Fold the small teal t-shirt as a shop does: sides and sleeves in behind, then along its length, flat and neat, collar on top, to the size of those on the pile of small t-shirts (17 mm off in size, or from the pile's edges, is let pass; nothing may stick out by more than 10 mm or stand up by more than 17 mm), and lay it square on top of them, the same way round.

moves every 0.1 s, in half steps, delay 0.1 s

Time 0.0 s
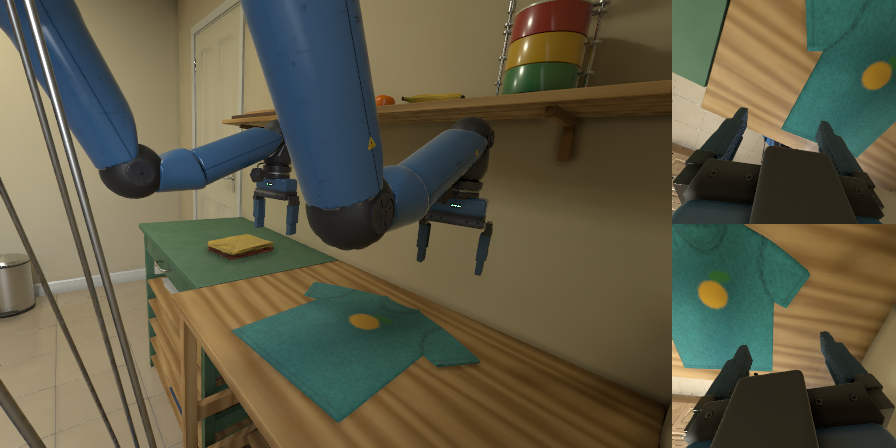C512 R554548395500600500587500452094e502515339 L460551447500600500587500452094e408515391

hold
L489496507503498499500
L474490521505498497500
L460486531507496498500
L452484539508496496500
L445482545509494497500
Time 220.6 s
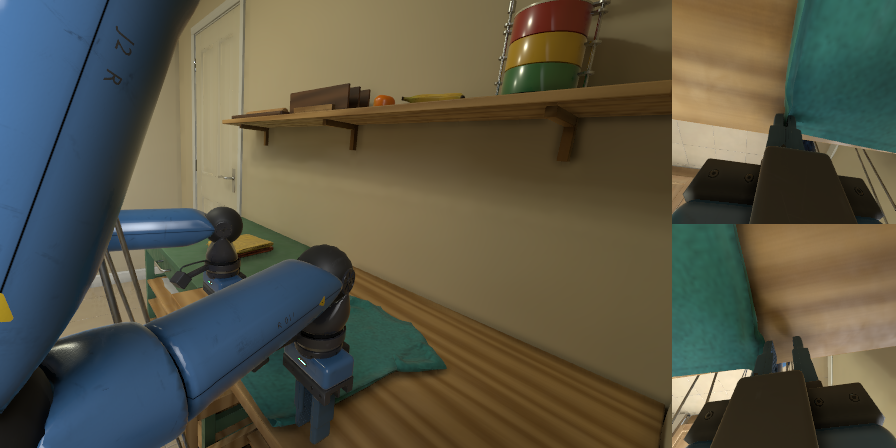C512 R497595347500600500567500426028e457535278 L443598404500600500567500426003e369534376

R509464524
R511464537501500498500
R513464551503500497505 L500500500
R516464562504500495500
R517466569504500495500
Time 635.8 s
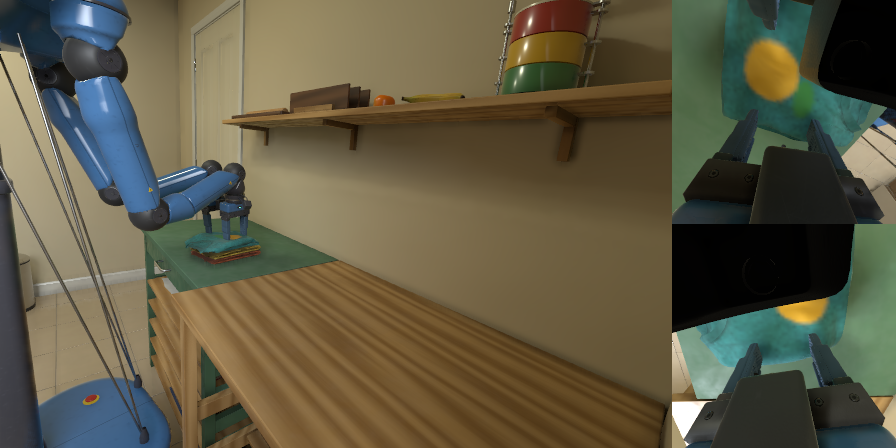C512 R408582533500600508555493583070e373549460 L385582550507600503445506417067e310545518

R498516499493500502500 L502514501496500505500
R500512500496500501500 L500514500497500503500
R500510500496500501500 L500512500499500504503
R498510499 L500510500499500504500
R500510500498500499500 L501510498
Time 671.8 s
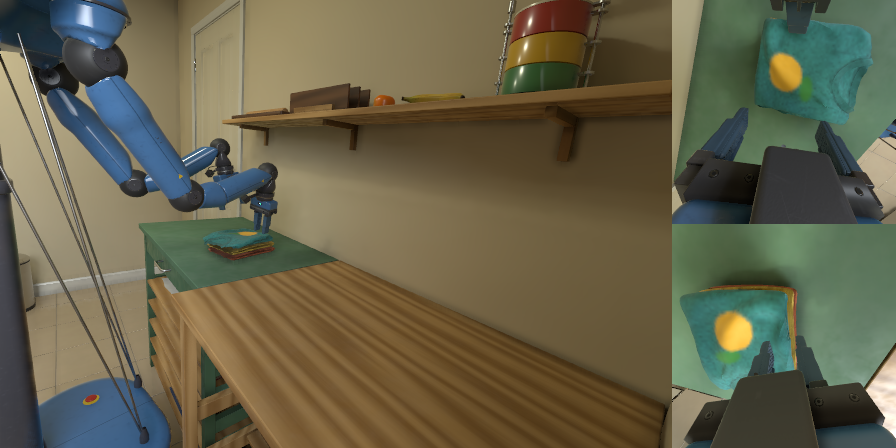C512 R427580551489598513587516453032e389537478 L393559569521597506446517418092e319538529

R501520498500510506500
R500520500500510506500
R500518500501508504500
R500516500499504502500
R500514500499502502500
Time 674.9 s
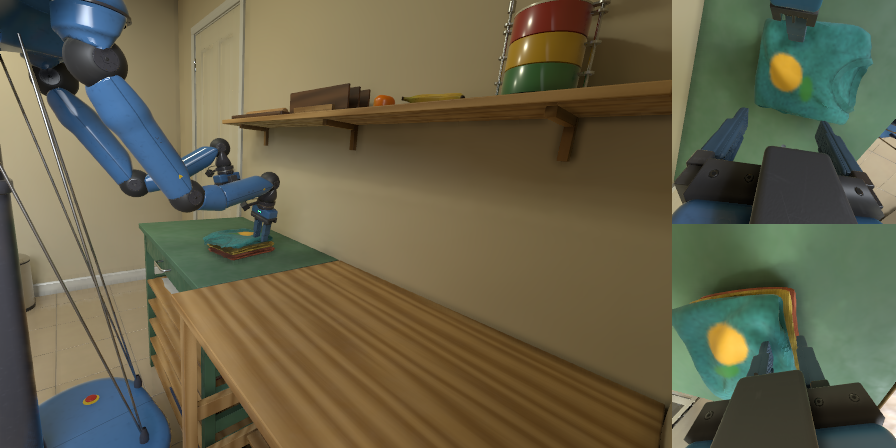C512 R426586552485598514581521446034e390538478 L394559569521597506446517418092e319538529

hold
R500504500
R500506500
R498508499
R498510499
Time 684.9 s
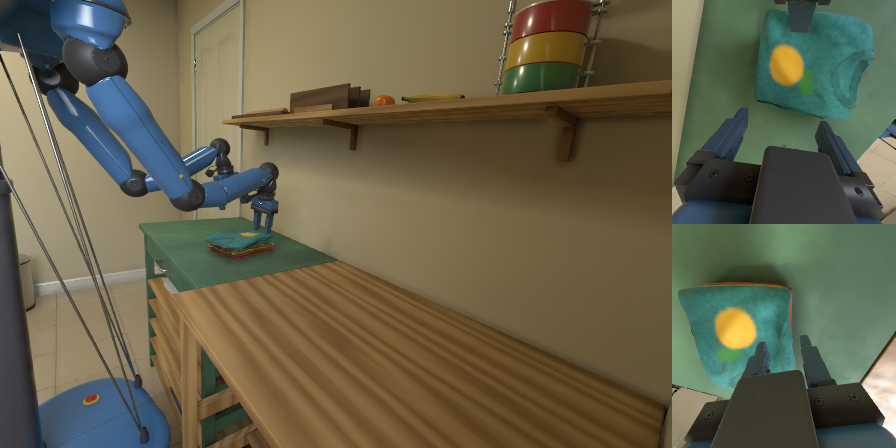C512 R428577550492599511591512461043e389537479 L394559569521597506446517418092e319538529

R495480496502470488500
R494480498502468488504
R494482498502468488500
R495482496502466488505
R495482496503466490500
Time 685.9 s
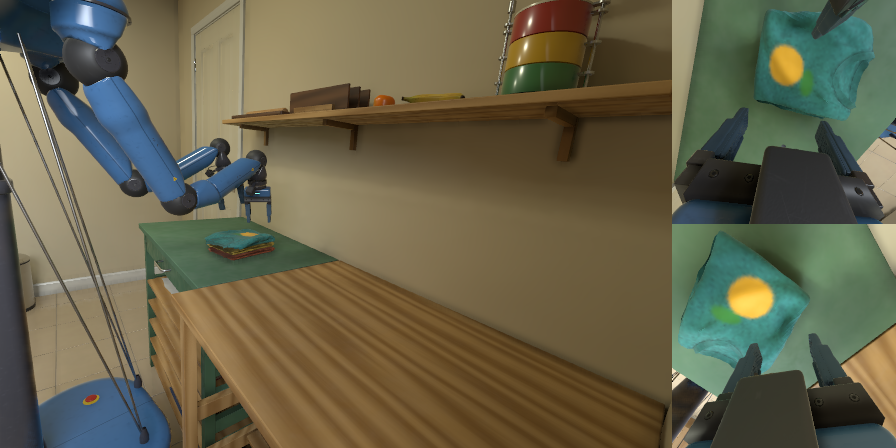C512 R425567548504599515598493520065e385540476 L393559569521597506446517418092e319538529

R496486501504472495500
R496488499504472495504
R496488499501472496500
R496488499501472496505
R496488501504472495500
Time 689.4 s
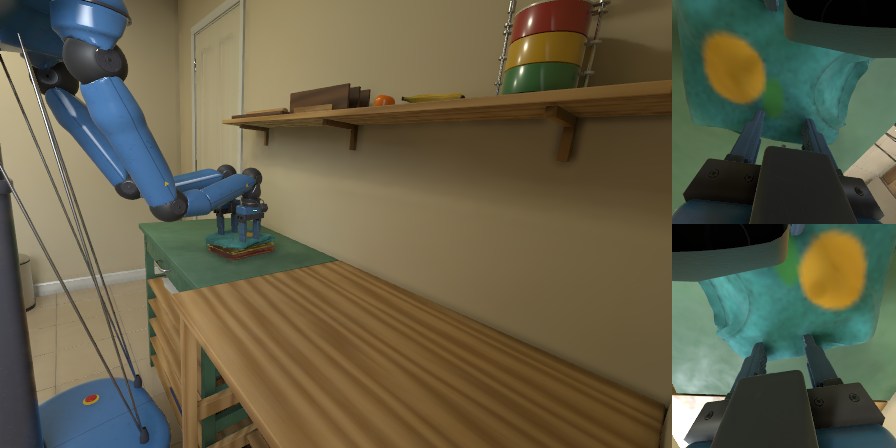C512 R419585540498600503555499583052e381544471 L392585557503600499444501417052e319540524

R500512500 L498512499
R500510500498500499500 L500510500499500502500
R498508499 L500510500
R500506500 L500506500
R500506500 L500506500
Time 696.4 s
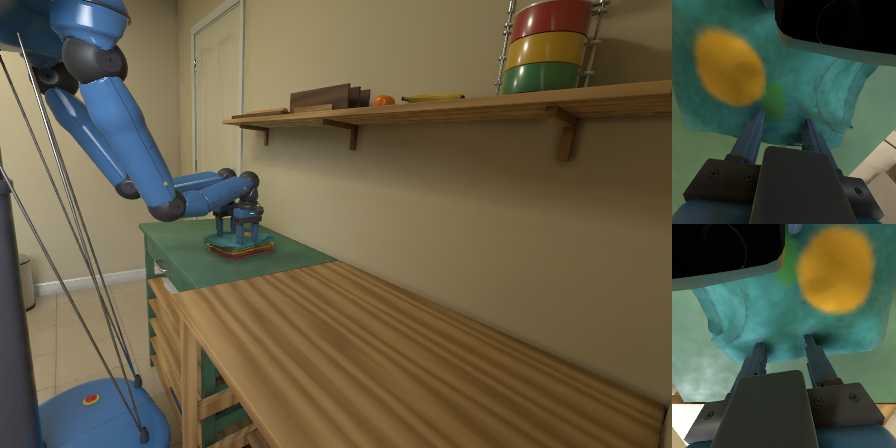C512 R416588540499600501560500580052e379544471 L390588559502600499440500420052e318540525

R500488500 L498488499
R500486500503500499504 L500486500501500498504
R500484500504500499500 L500484500501500496500
R498482499506500500511 L498482499504500495507
R498480499507500498500 L499480497504500495500
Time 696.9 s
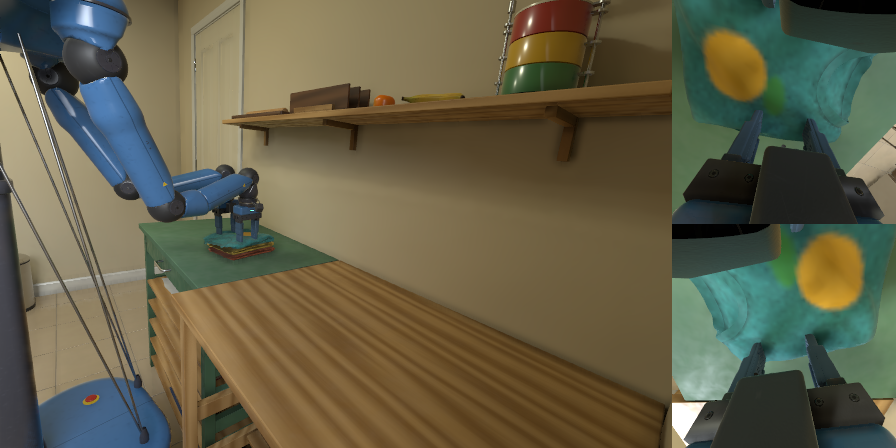C512 R416584540499600505560497580063e379545470 L390584559505600501440504420063e317541524

R498478499507498498507 L499476497504500493507
R497474497509498499500 L497474497505498491500
R497472497511498497507 L496472494506498489507
R497470497514496496500 L494472494506498487500
R496470494514496496507 L494470494508498488507
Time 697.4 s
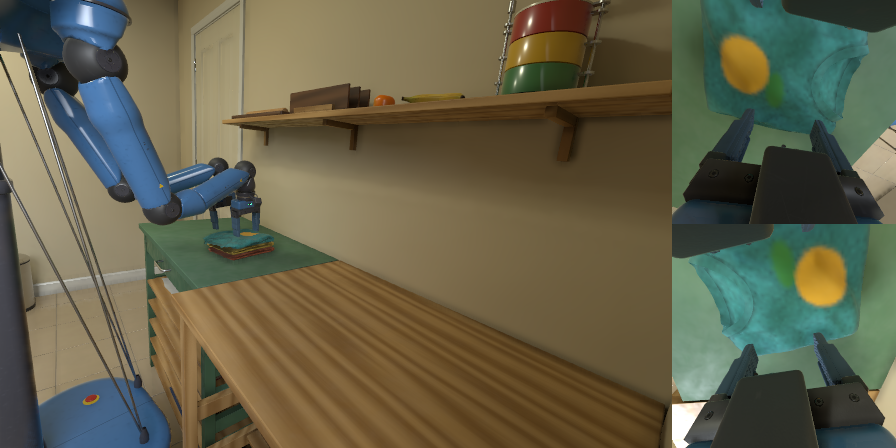C512 R416577540502599515558487581077e378546466 L389577558514599506442513420077e313544522

R494470494514496496500 L494470492508498490500
R493470496511498497500 L496468492508498490500
R496470494509498497500 L494470494507498492500
R496470494509498497505 L494472494507500492505
R494472494509498497500 L494472492505500491500
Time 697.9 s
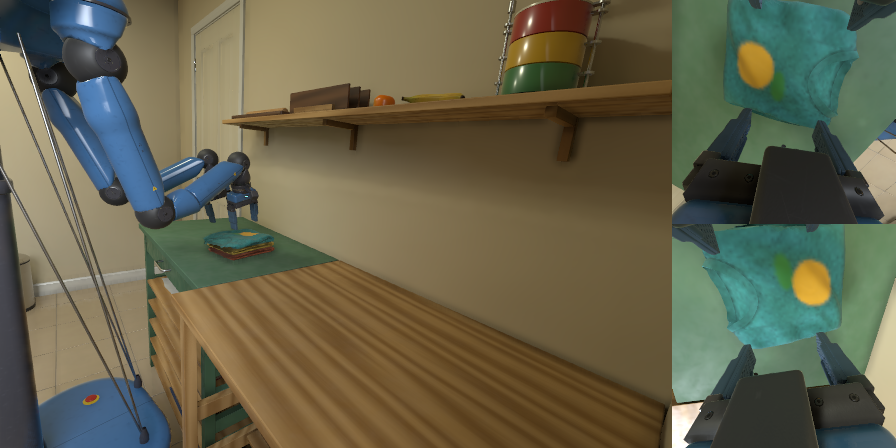C512 R414568538504596526555476580089e376548462 L388568556523596514445524420089e308546519

R492472493509498497500 L495472490504500493500
R492470491509498497500 L495470490506500494500
R494470492508498496505 L493470489506498494505
R494472492507498498500 L493472489506498494500
R492474491507498498500 L495474490506500496500
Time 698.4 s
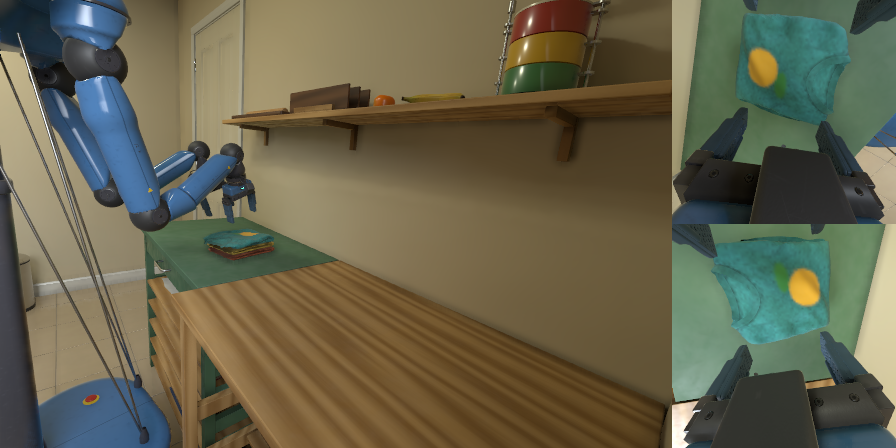C512 R412560536507594534553468579094e374549459 L386560554529594519448532421094e306547517

R496484494 L496482494
R498494499
hold
hold
L499504502496488501500
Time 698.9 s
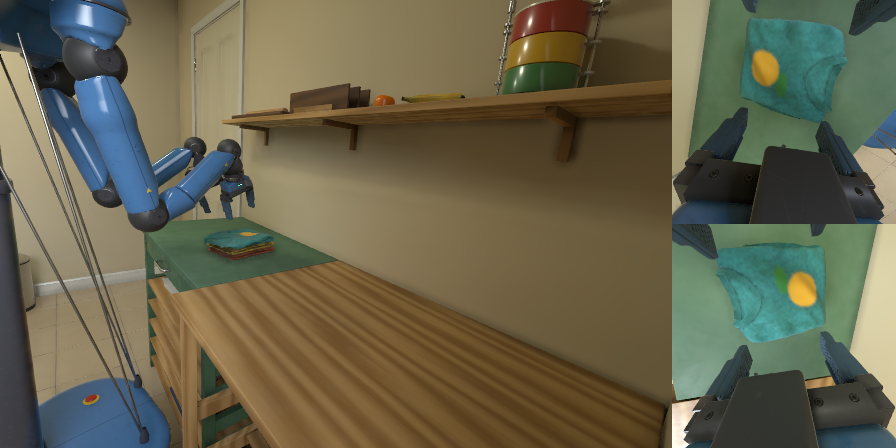C512 R412558535507593536552466578094e374549458 L385558553530593520448534422094e306547516

L497506503491476503500
L495506503487474502500
L495508503487474502496
L497510503486474504500
L497508503487474502495
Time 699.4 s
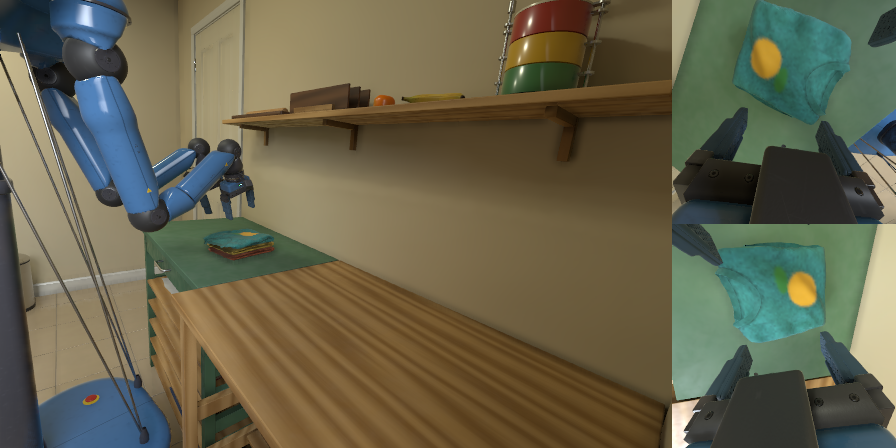C512 R412558535507593536552466578094e374549458 L384560554523596516467523408094e308546518

L497508501489476503500
L496508501489476503500
L495508503487474500500
L497508503487474500500
L497508501487476500500
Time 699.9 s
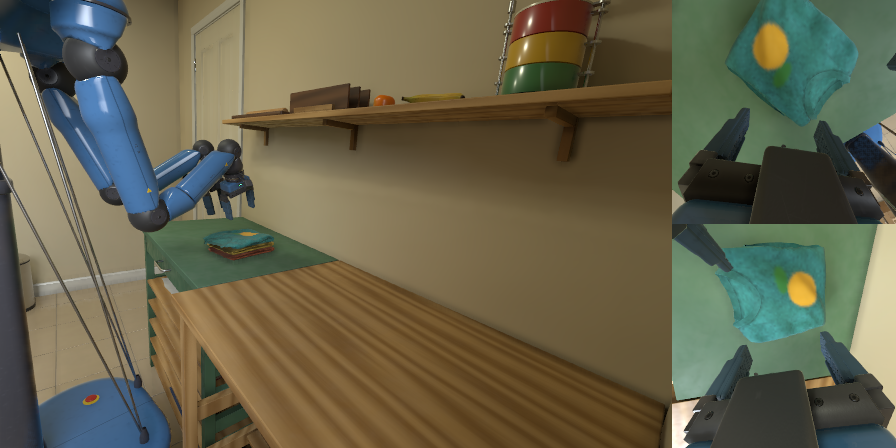C512 R412558535507593536552466578094e374549458 L384563554519598509491511401089e310545520

L497508501487476500496
L497510501487476500500
L497508501489476501495
L496508501489478501500
L496510501487478500500
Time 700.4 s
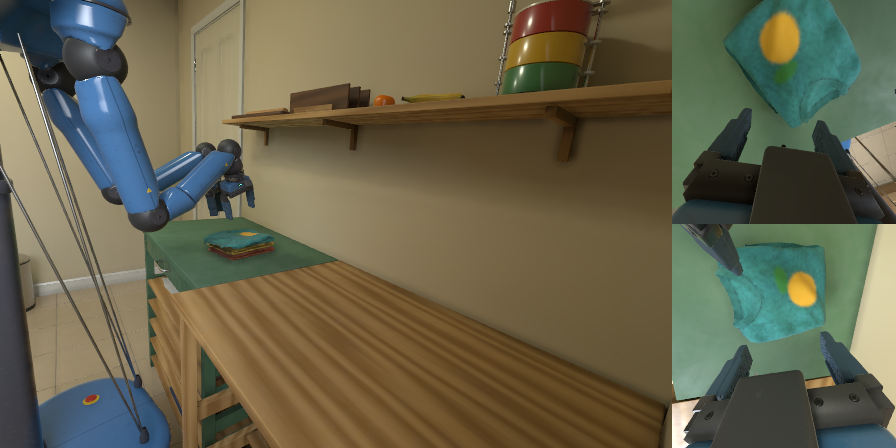C512 R412558535507593536552466578094e374549458 L383565555517598502514500401084e310545521

L497510501488476498500
L497510501488476498497
L496510499488474498500
L497510501489474496500
L497510501487474496500
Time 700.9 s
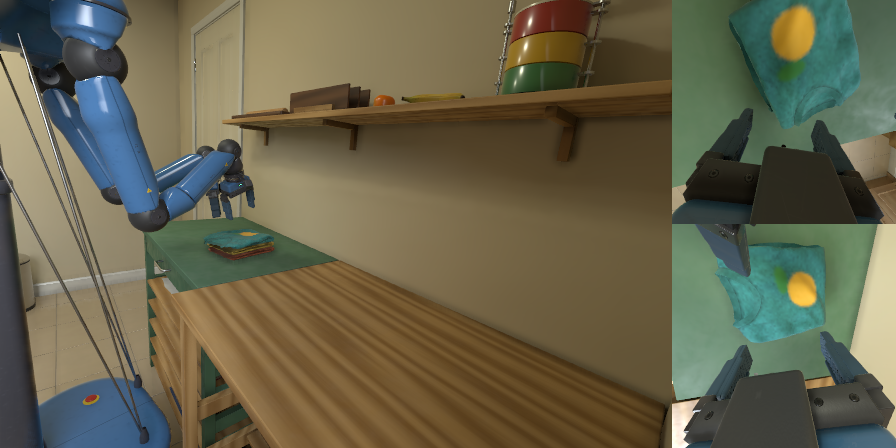C512 R412558535507593536552466578094e374549458 L382568555520598495537488408081e308545522

L497512501487472496497
L497512501487472496500
L496512501487474496500
L497510501489476494500
L497510501489476494497
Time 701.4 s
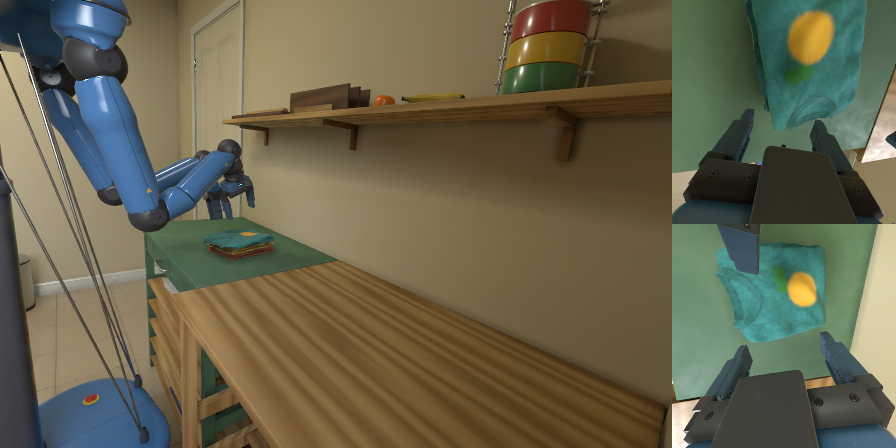C512 R412558535507593536552466578094e374549458 L381572555526596489558475422078e304547522

L497512501489476496500
L497514501490478497500
L499512502491482495500
L499512502491484495497
L500514500491486495500
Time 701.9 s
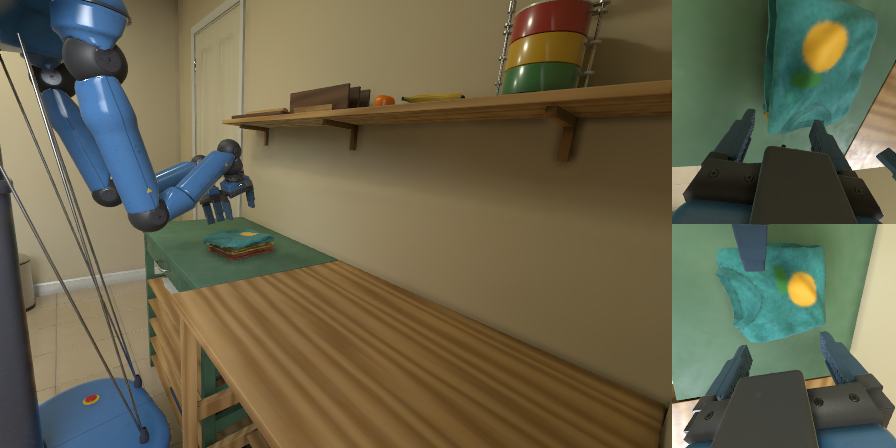C512 R412558535507593536552466578094e374549458 L381575556533593486571466438072e301548521

L498514499492488498500
L498514499494490498500
L500516500492492498500
L500518500493494496500
L498518499495496496497
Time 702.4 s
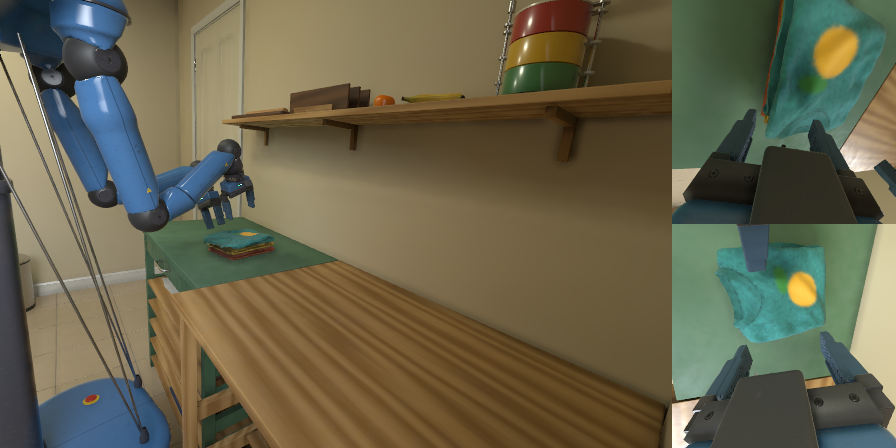C512 R412558535507593536552466578094e374549458 L381580556537591482575459447072e298549520

L500518500496496499497
L500516500498498499497
L500512500
L500510500500500500497
L500510500
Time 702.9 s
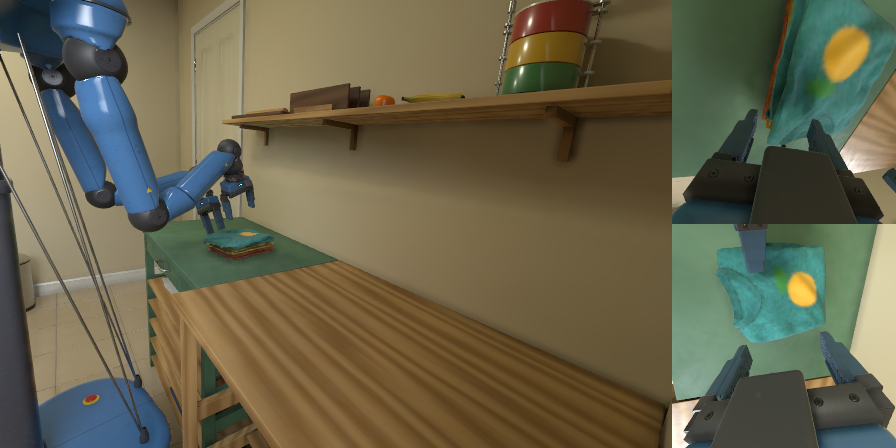C512 R412558535507593536552466578094e374549458 L381584556538591481575458449069e297549520

L503510499
L503508499
L503506499
L501504498
hold
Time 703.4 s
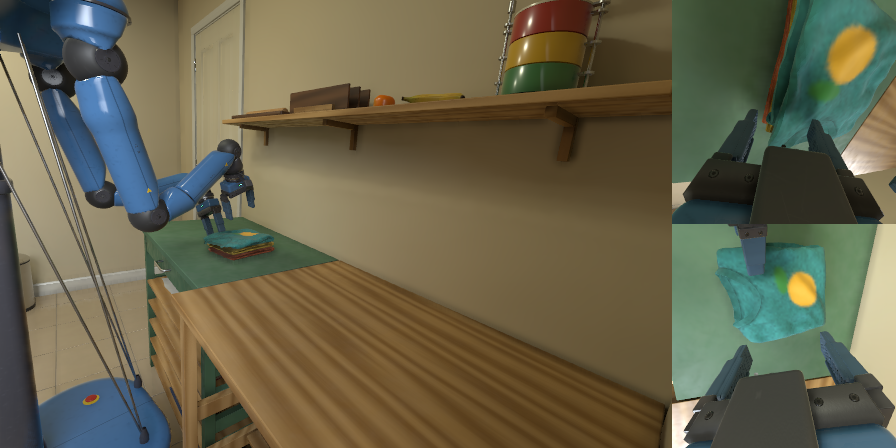C512 R412558535507593536552466578094e374549458 L381586556538591481575458449069e297549520

hold
L503500499
L505500497
L506498496
L506498494
L508498494
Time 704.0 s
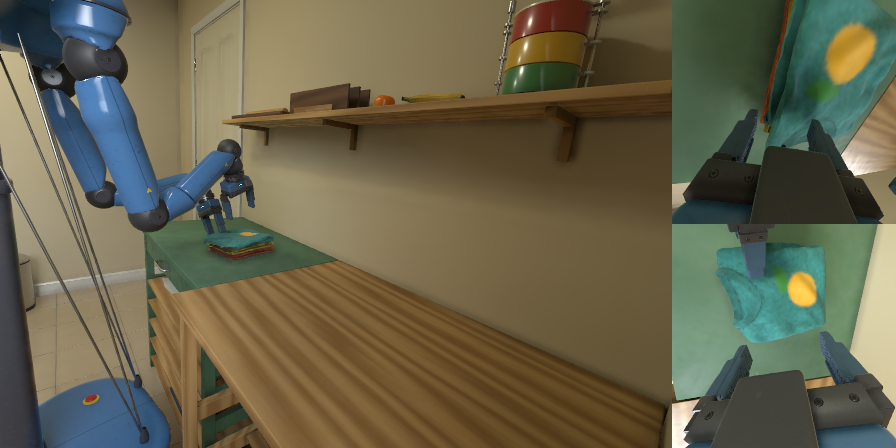C512 R412558535507593536552466578094e374549458 L383586555538591481575458449069e297549520

L508500494
L508500494
L508500494
L508498494
L508498494
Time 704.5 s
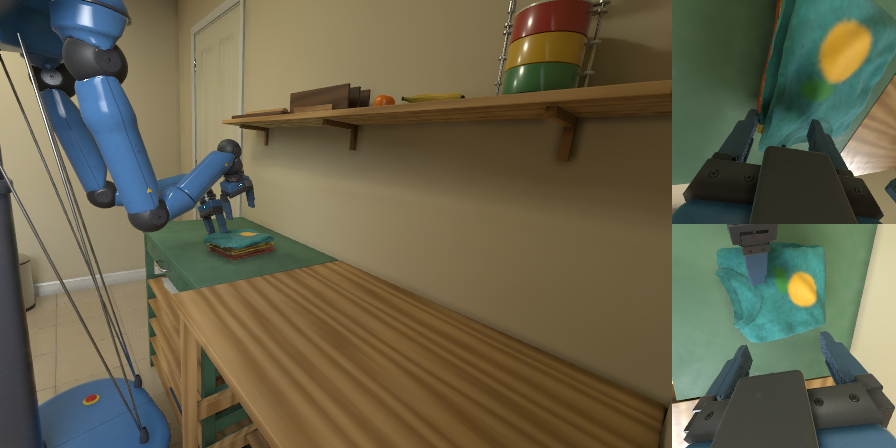C512 R412558535507593536552466578094e374549458 L385586553538591481575458449069e298549520

L508500494
L508500494
L508500494
L506500494
L506500496
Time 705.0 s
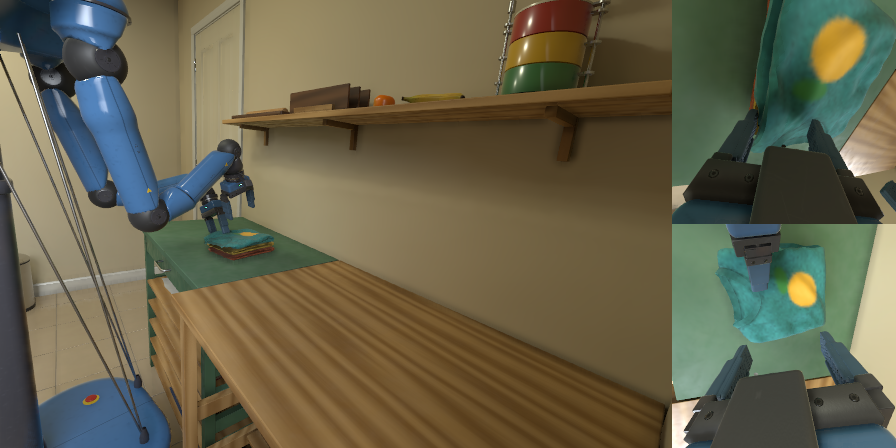C512 R412558535507593536552466578094e374549458 L387586552538591481575458449069e300548520

L505498497
hold
L501500498
hold
hold
L497500501
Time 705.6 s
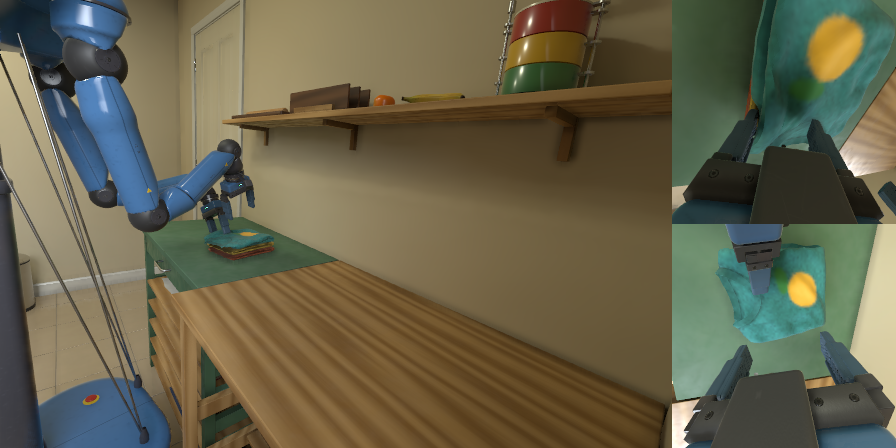C512 R412558535507593536552466578094e374549458 L388586551538591481575458449069e300548520

L492498504
L490498505
L489500507
L489500507
L489500507
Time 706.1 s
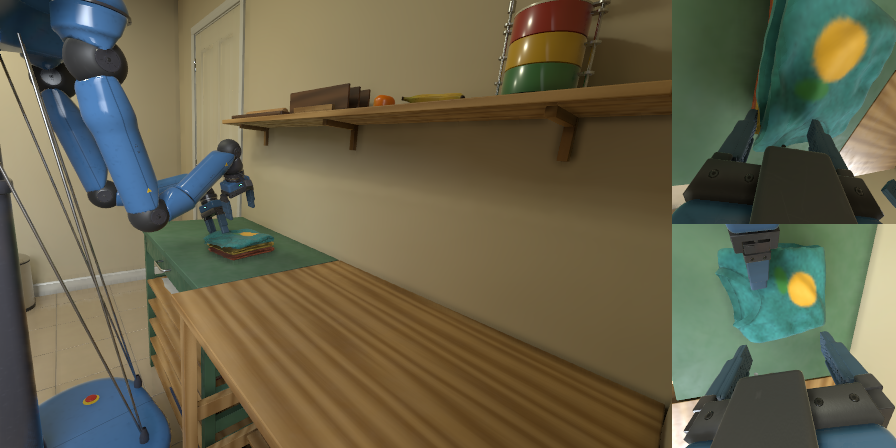C512 R412558535507593536552466578094e374549458 L386586553538591481575458449069e299549520

L489500509
L487498508
L489498507
L489500507
L492500506
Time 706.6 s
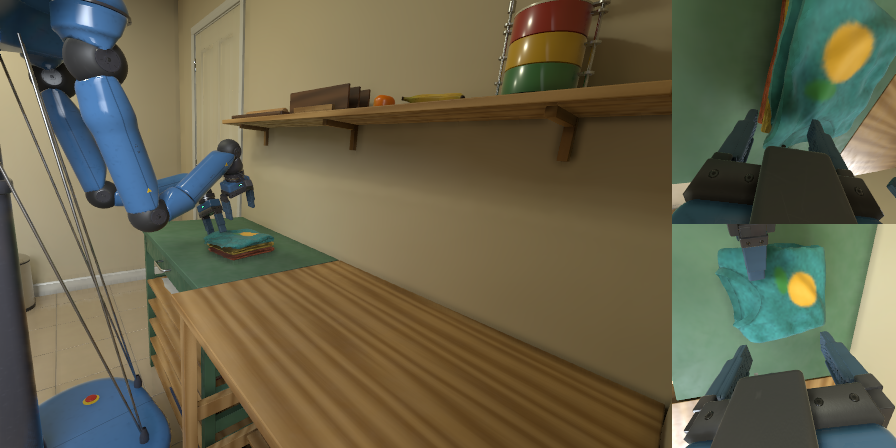C512 R412558535507593536552466578094e374549458 L382586555538591481575458449069e297549520

L492500504
L495500503
hold
hold
L497492501
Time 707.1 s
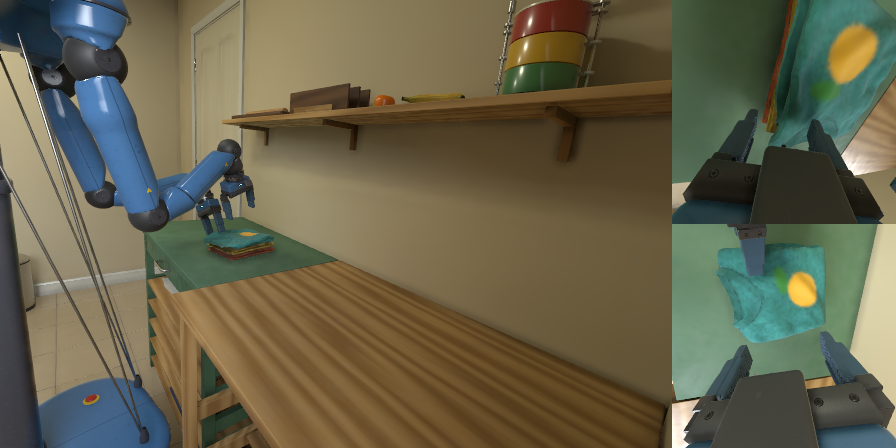C512 R412558535507593536552466578094e374549458 L381586556538591481575458449069e297549520

L497486503
L497484503
L497484501
L497484501
L497484501500500500503
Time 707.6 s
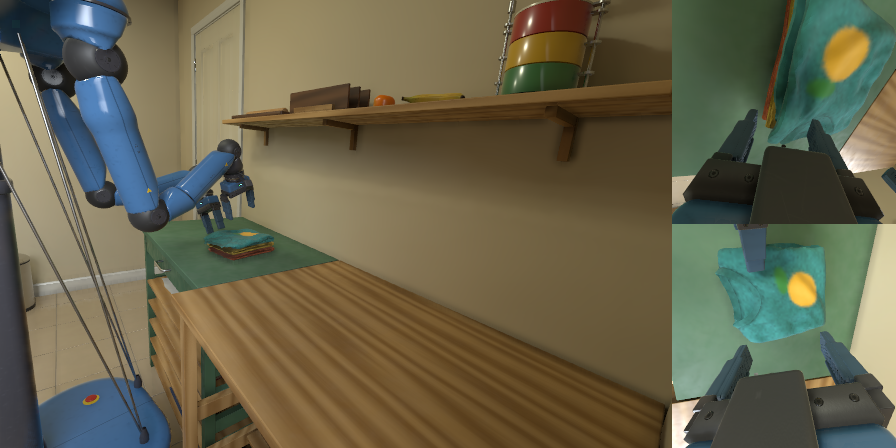C512 R412558535507593536552466578094e374549458 L380582556538591481575458449069e297549520

L500482500502500501500
L500482500503502503500
L501482498505506504500
L503480499507510504505
L503482499509510505500
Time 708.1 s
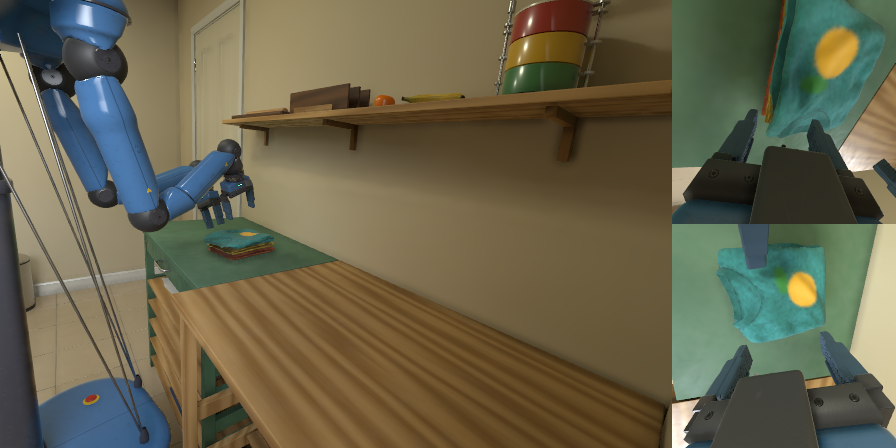C512 R412558535507593536552466578094e374549458 L381577556535592483574462445069e299548521

L501484498509510505507
L501484498509512505500
L503484499509514505500
L501486496509518505500
L501486498511520506503
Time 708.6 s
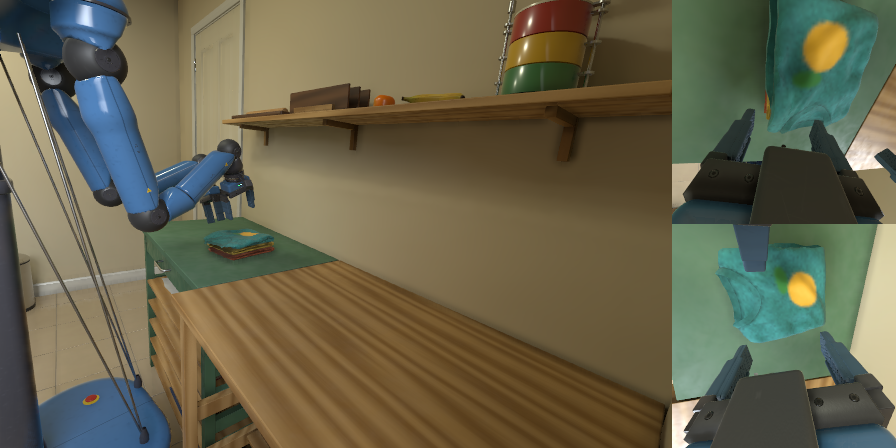C512 R412558535507593536552466578094e374549458 L381573556528595487568471433076e303547522

L501486498511522504500
L501486496511524504500
L501488496513526504500
L501488496513528504504
L501488496513528504500
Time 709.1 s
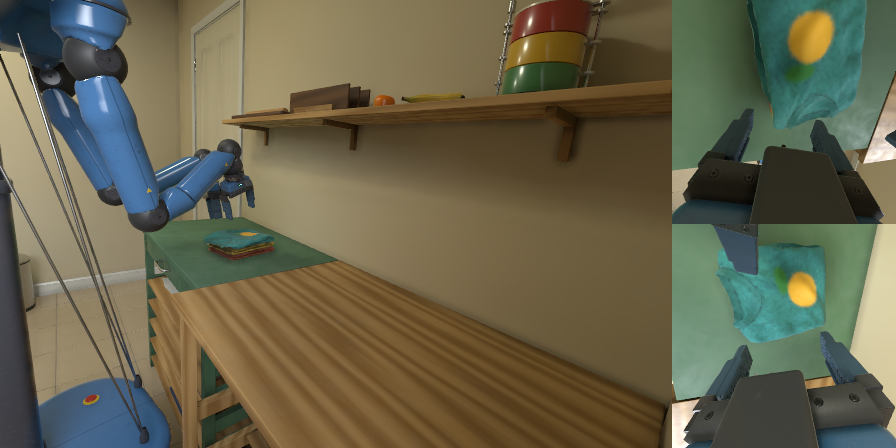C512 R412558535507593536552466578094e374549458 L381570555522597493550482415083e306546522

L501488496513528504500
L499488496513528504500
L499488496512528502503
L501490496512528502500
L501492496514526502500
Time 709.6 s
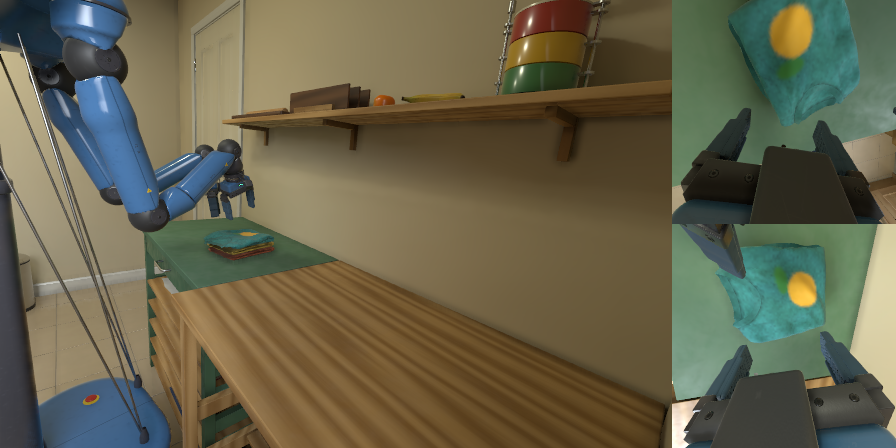C512 R412558535507593536552466578094e374549458 L382566554518598500526495403086e308546521

R499500497 L501490496512524502500
R497500495 L501490496513524500500
R497498495503500499500 L501490496513524500500
R496498494 L500490494513524500503
R496500494 L500490494513524500500
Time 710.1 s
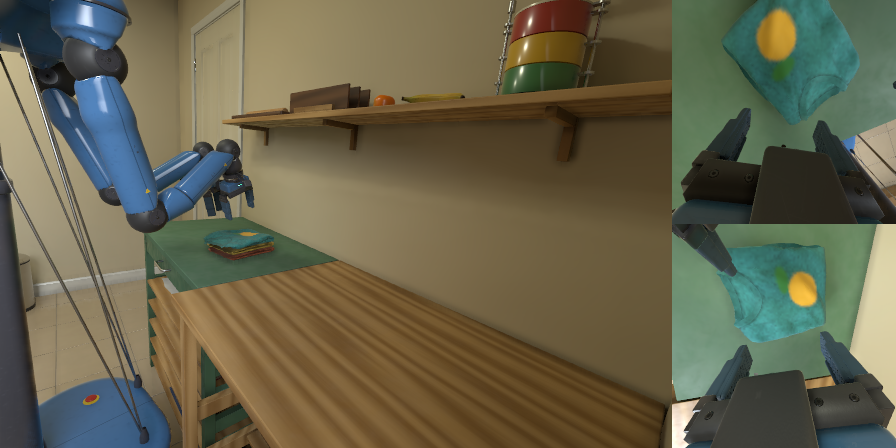C512 R411558534508593537552465578094e373549457 L382564553518598508502507400086e308546519

R496500494 L500490494513526500504
R494500492 L500490494513526500500
R494500492 L499490496513524500500
R494500492 L500490494511524499500
R494498492 L501492492511524497500
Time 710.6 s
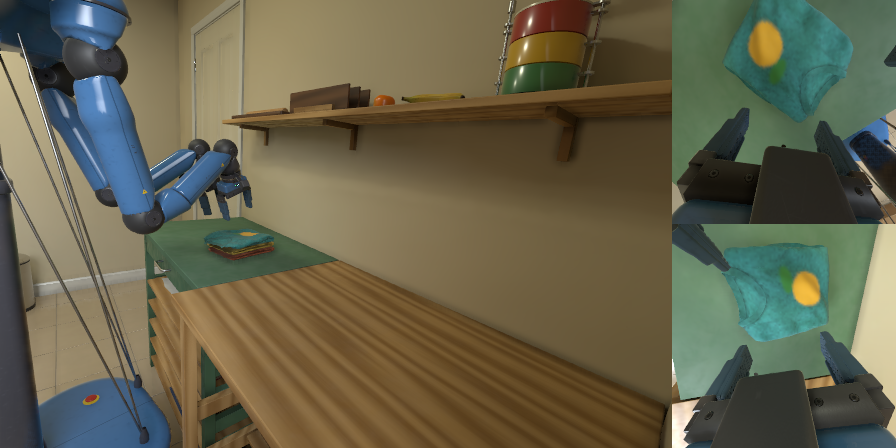C512 R410558532508593537552465578094e372550455 L382561551521597514478519404090e307547517

R496498492 L501492492513524498500
R496500494501500498500 L498492493513526498503
R496500494 L499490491511526497500
R496500494 L499492491511524497504
R496500494 L501492492514524496500
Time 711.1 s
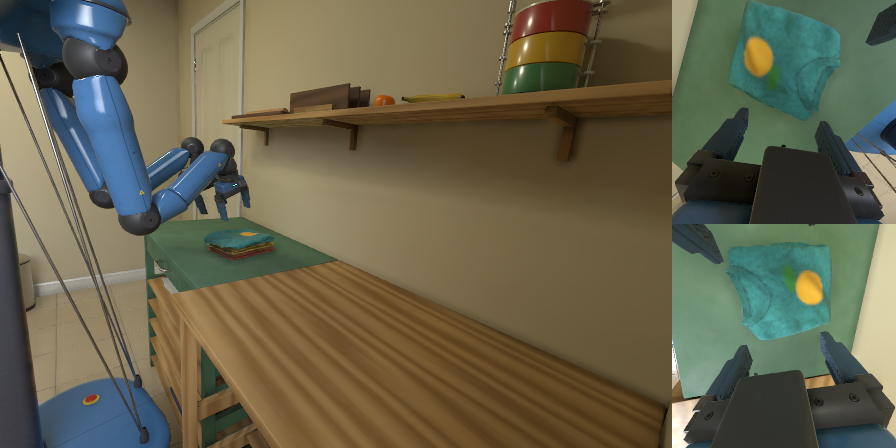C512 R409558531508593537552464578094e371550453 L382559549527594520457531415094e303548514

L501494492511524497500
L500496494507514498500
L501498498503504499500
L500500500
hold
L500502500497500501493
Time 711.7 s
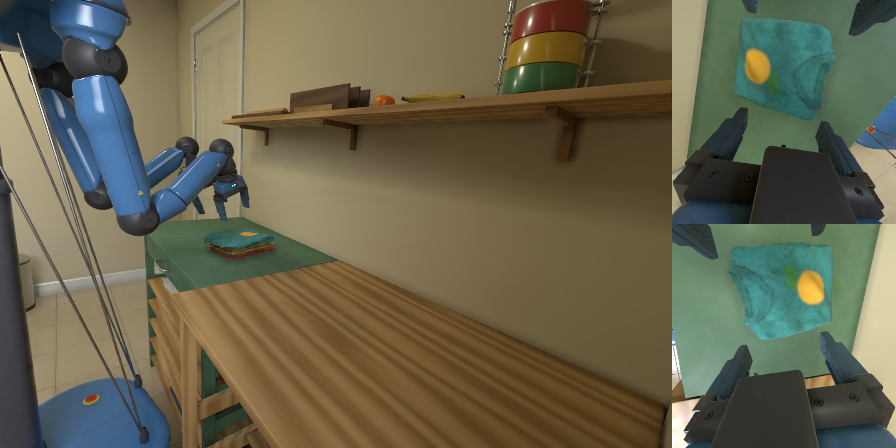C512 R408558530508593537552464578094e370551453 L382558548531592522448536422094e301549513

R499498497502500501500 L506514506496500505500
L513528513493498508486
R500500500 L515536513492498510500
L515536513492500510491
L513532513493500508500
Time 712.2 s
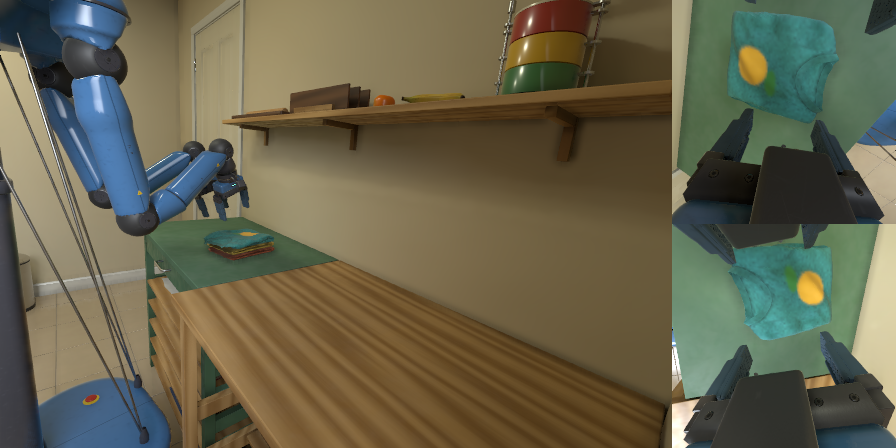C512 R408558530508592538552464578094e370551452 L385565550525595517447529420074e305547516

L511530512493498508493
L510530509491498508500
L510530509491500508493
L510528509492500510500
L508526507492500510495
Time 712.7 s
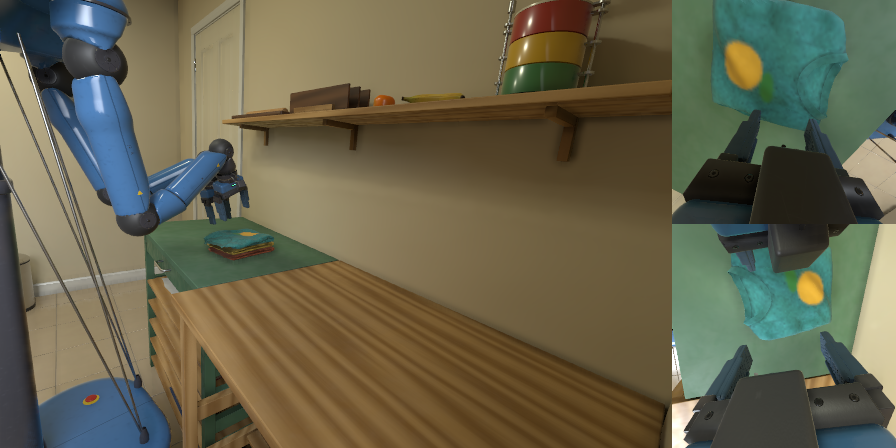C512 R408558530508592538552464578094e370551452 L388573553517598510445518418060e310545519

L507526504493500508500
L504526506493500508496
L504526506492498510500
L505524504492498510495
L503522503493500508500
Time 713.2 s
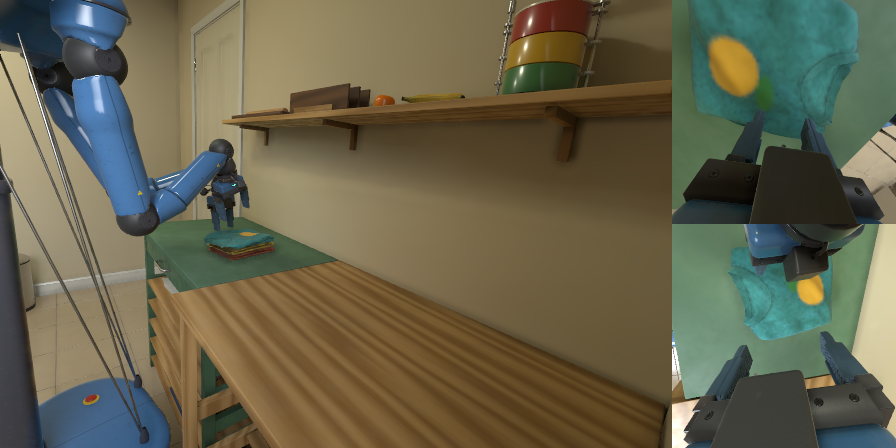C512 R408558530508592538552464578094e370551452 L390581555507600503445506417046e315542522

L503518503494500504500
L502516501497500503500
L500514500
L500514500499500502500
L500512500
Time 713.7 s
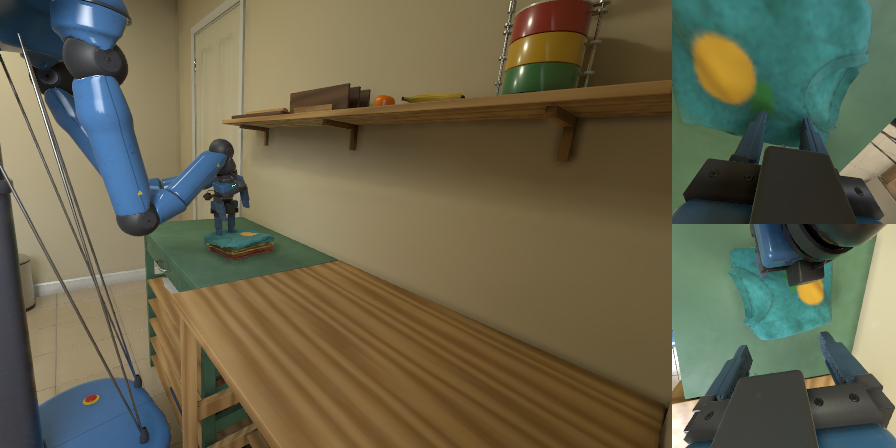C512 R408558530508592538552464578094e370551452 L390586555503600499445501417046e317541523

L500510500501500503500
L500510500
hold
hold
L501502503
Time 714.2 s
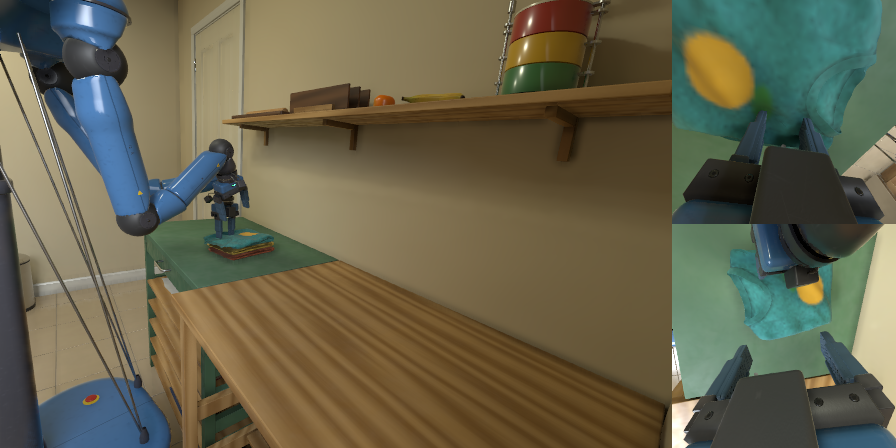C512 R408558530508592538552464578094e370551452 L390588555502600500445501417046e317541523

hold
L503502503
L503502505
L504502506
L504502506
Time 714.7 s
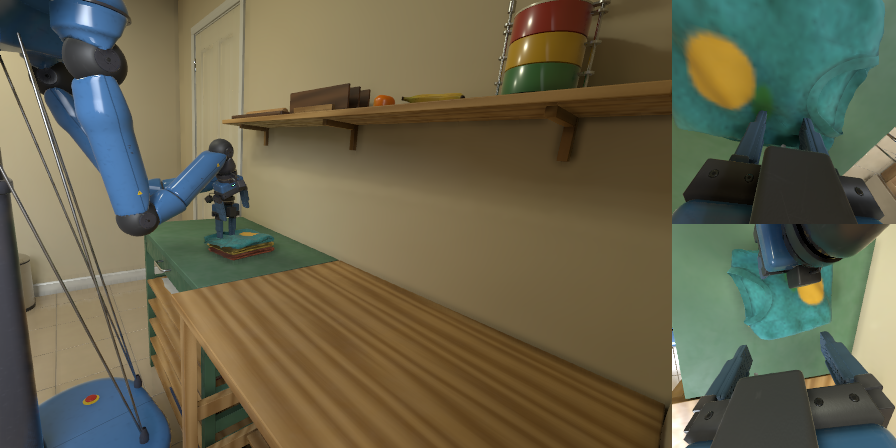C512 R408558530508592538552464578094e370551452 L391588556502600499444500417046e318541524

hold
L503502503
hold
hold
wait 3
L499496502
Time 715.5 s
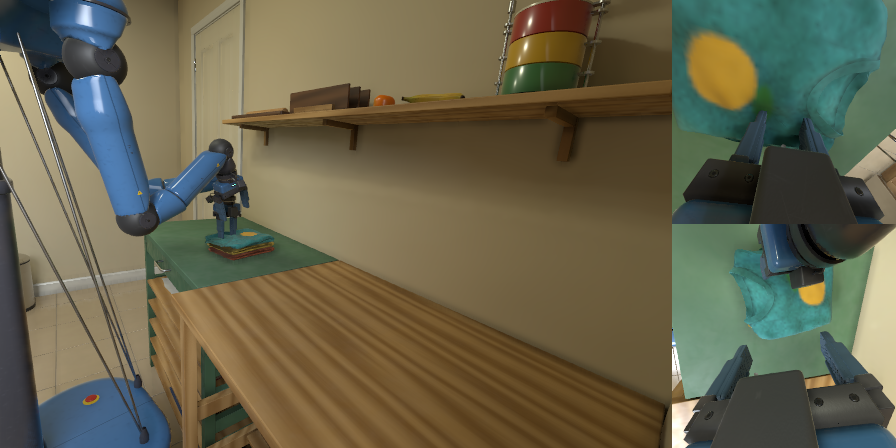C512 R408558530508592538552464578094e370551452 L391588557502600499444500417046e319540524

L499492502500500500503
L499490502501500498500
L502486501501500496504
L500482500501500496500
L498480499504500495508
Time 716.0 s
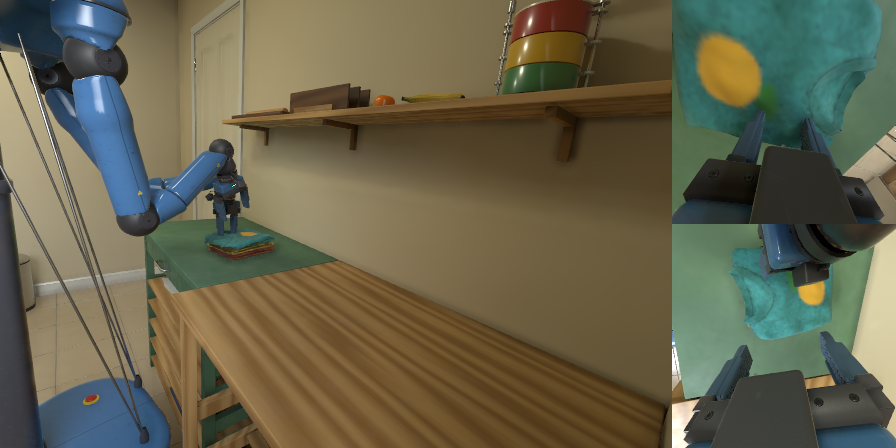C512 R408558530508592538552464578094e370551452 L392585557504600500445502417050e318541524

L497478497504500495500
L495476496504500493508
L494472494505500491500
L490470492506502489508
L487468489508502490500
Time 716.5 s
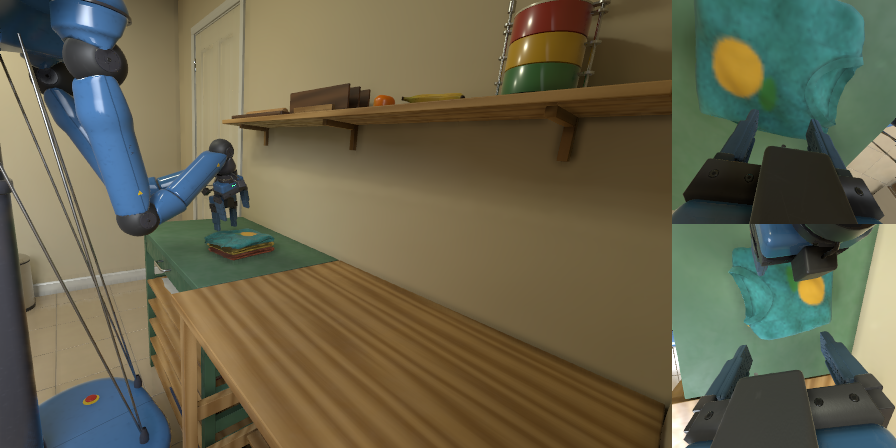C512 R408558530508592538552464578094e370551452 L390578556511599505445510417074e314543521

L487468489508500490508
L487468487508500490500
L487468489508500490503
L489470490508500490500
L489472488507500492503
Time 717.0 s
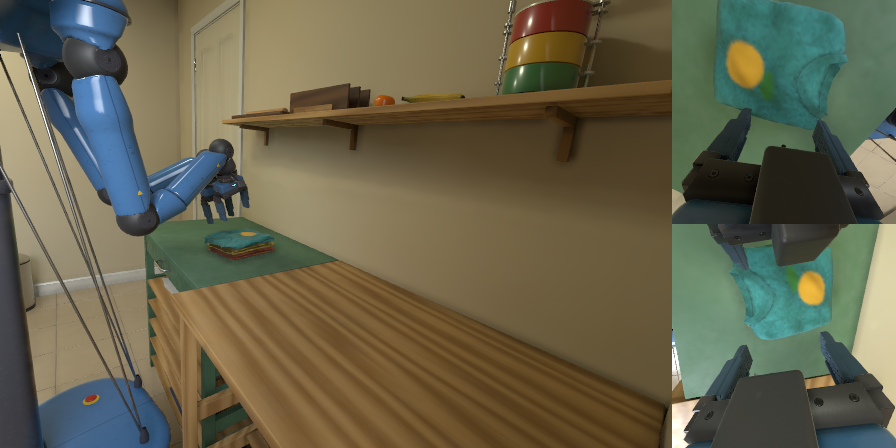C512 R408558530508592538552464578094e370551452 L386569553521597512446522419085e307546518

L489472488507502492500
L489474488507502492503
L489474488508500494500
L489474488508500494503
L489474488506500494500
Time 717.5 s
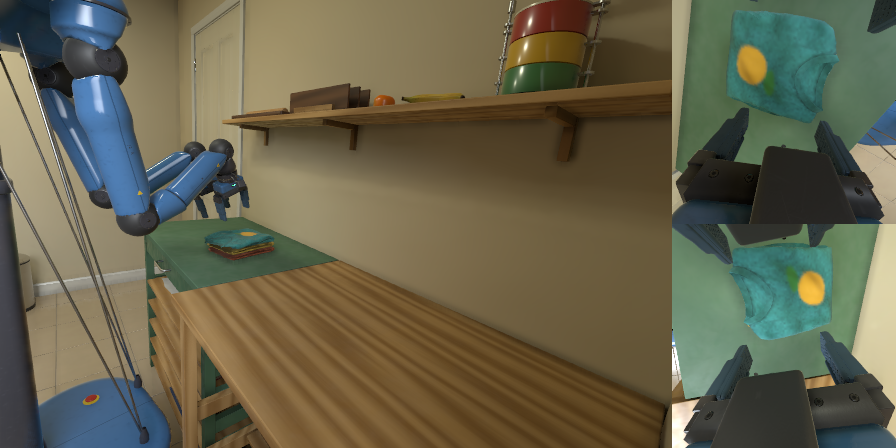C512 R408558530508592538552464578094e370551452 L383561549528594519447532421094e303548514

L489476488506500494500
L492486491
hold
hold
hold
